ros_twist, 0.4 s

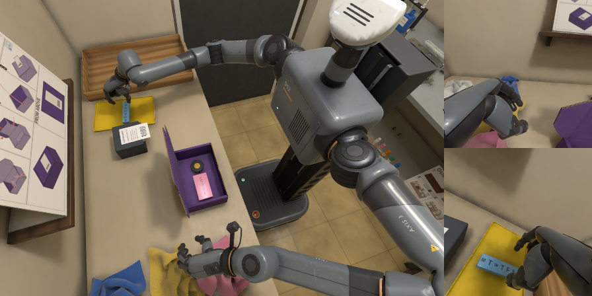R 692 -407 89, -3 0 -100, 95 -31 -2, 30, tips 17 14 123, 26 78 125, 6 44 75, -13 40 67. L 528 258 154, 20 -62 -76, -95 -31 0, 29, tips 17 -24 124, 26 -69 125, 6 -70 125, -15 -69 121. Base. Camera 488 345 857, -17 -46 -87, -96 29 4

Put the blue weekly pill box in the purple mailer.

right_twist: {linear: {x: 0.001, y: 0.000, z: -0.015}, angular: {x: 0.00, y: -0.01, z: 0.00}}
right_gripper: {position: 0.030}
right_thumb: {thumb_x: 0.000, thumb_y: 0.000, thumb_z: 0.000}
right_index: {index_x: 0.000, index_y: 0.000, index_z: 0.000}
right_middle: {middle_x: 0.000, middle_y: 0.000, middle_z: 0.000}
right_ring: {ring_x: 0.000, ring_y: 0.000, ring_z: 0.000}
left_twist: {linear: {x: 0.000, y: 0.000, z: 0.000}, angular: {x: 0.00, y: 0.00, z: 0.00}}
left_gripper: {position: 0.029}
left_thumb: {thumb_x: 0.000, thumb_y: 0.000, thumb_z: 0.000}
left_index: {index_x: 0.000, index_y: 0.000, index_z: 0.000}
left_middle: {middle_x: 0.000, middle_y: 0.000, middle_z: 0.000}
left_ring: {ring_x: 0.000, ring_y: 0.000, ring_z: 0.000}
cmd_vel: {linear: {x: 0.000, y: 0.000}, angular: {z: 0.000}}
